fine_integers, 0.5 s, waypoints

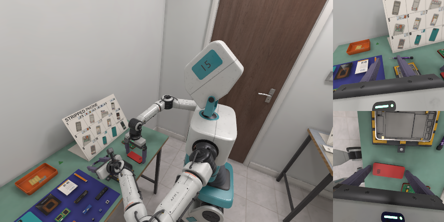R 450 83 14, 0 0 -100, 98 -22 0, 128. L 589 277 86, 84 -19 -50, -22 -97 0, 62. Base. Camera 89 710 807, 24 -82 -51, -94 -33 9
45033,8287,1390,-24524,-19573,-25,12777,58861,27692,8623,26136,-2951,15025,6234,0,0,0

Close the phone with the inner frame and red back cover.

45001,8292,1408,-24520,-19588,-37,10338,58863,27702,8613,26133,-2951,15028,6234,-2,1,2
